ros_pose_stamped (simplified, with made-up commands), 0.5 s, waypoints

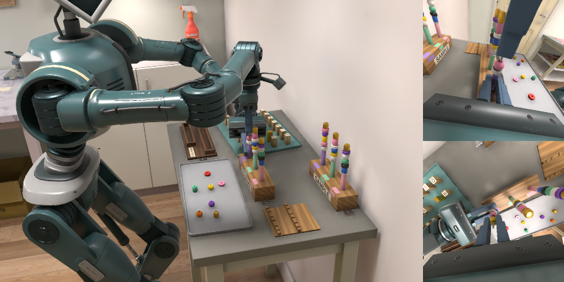R 458 32 944, 0 0 -100, -5 -100 0, 13. L 458 34 866, 3 -94 -34, -100 -4 0, 11. Base. Camera 423 -1051 1478, -6 88 -47, 100 4 -6
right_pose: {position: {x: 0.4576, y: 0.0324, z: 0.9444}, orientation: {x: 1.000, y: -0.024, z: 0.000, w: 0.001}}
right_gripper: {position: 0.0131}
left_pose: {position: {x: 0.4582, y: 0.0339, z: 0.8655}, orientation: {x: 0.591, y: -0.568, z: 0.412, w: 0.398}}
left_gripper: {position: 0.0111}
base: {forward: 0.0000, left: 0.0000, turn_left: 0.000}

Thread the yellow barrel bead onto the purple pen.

right_pose: {position: {x: 0.4576, y: 0.0325, z: 0.9311}, orientation: {x: 1.000, y: -0.024, z: -0.001, w: 0.000}}
right_gripper: {position: 0.0086}
left_pose: {position: {x: 0.4579, y: 0.0338, z: 0.8655}, orientation: {x: 0.591, y: -0.567, z: 0.412, w: 0.399}}
left_gripper: {position: 0.0001}
base: {forward: -0.0001, left: -0.0001, turn_left: 0.000}
